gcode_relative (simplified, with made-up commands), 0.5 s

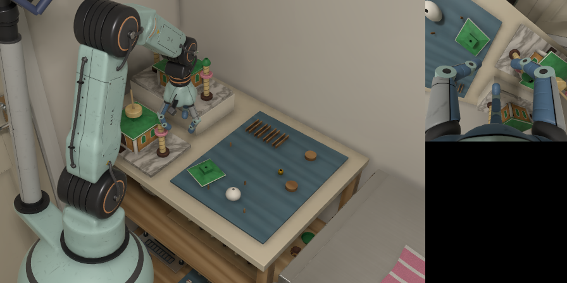R 350 118 171, -1 1 -100, -6 100 1, 59, tips 0 -37 147, 32 19 147, -32 19 147. Base. Camera -419 -787 1180, 52 53 -67, 71 -70 0

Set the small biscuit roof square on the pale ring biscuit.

G91 G1 X14.9 Y-69.4 Z-73.9 A0.0 B-0.1 C-12.8 S58.9
